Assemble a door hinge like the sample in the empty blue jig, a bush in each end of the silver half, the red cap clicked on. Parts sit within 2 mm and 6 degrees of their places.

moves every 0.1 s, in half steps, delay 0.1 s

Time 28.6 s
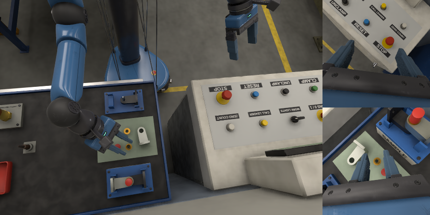C573 R485652262560574470455500411033e439615359 L583622344544576453427500432094e535624432

R510540503
R512548501
R510544501
R506530500
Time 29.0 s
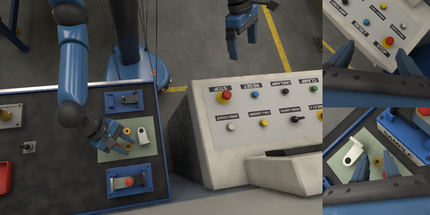C573 R487660263560574470455500411033e439615359 L583622344544576453427500432094e535624432

R502514501
R500504500
hold
hold
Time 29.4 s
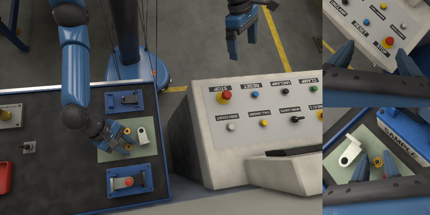C573 R488663263560574470455500411033e440615359 L583622344544576453427500432094e535624432

R500498500500498500467
hold
hold
hold
hold
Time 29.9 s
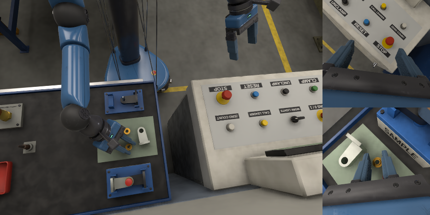C573 R488663262560574471456500410026e440615359 L583622344544576453427500432094e535624432

hold
R499496502
R498482508500502500500
R497468518
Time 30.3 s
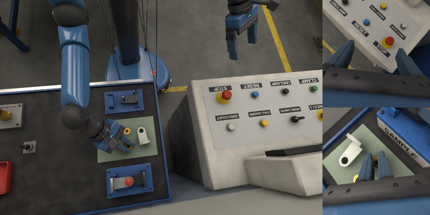C573 R488663263560574471456500410015e440615359 L583622344544576453427500432094e535624432

R493468546500506500500
R490472574500508500500
R488470588500510500500
R486466589500510500500
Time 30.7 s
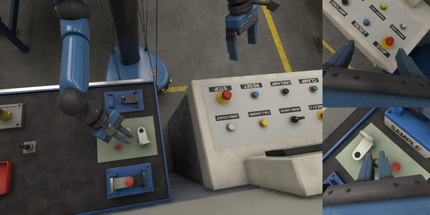C573 R486657272559574468452500412015e438619370 L583622343544576453427500432094e535624432

R486466587500510500500
R488470588500508500500
R489480586502508501500
R488492580502508499500
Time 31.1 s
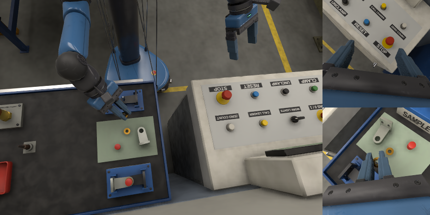C573 R483650289556574463446499416015e435624390 L583622344544576453427500432094e535624432

R489500561501508498500
R493502542
R498502522
hold
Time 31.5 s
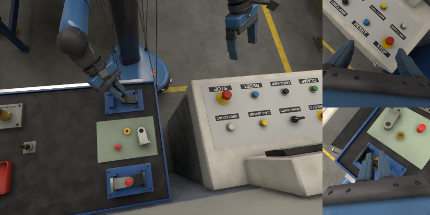C573 R480648305554574460441500419015e432624404 L583622344544576453427500432094e535624432

hold
hold
hold
hold
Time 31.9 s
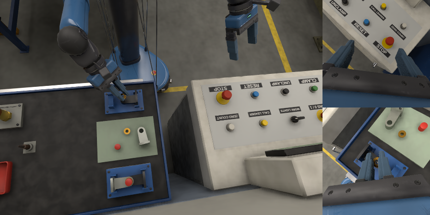C573 R481648306554574461441500419015e432624405 L583622343544576453427500432094e535624432

hold
R498500501
hold
hold
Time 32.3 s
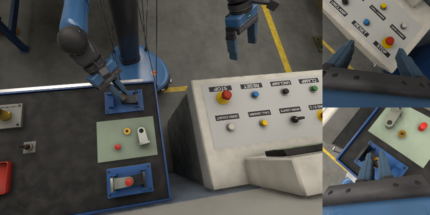C573 R480648306554574461441500419015e432624405 L583622344544576453427500432094e535624432

hold
R500500500
R500504500
R500508500
R500510500
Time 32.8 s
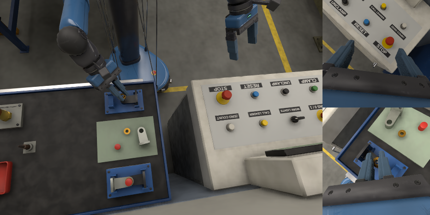C573 R480649306554574461441500419015e432624405 L583622344544576453427500432094e535624432

R500510500
R500512500
R500512500
R500510500
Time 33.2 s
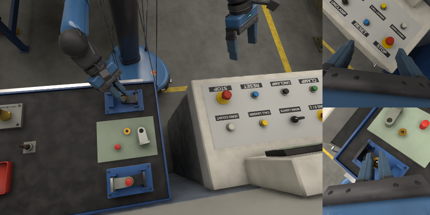C573 R480651306554574461441500419015e432624406 L583622344544576453427500432094e535624432

R499510502
R499510502
R500510500
R500512500
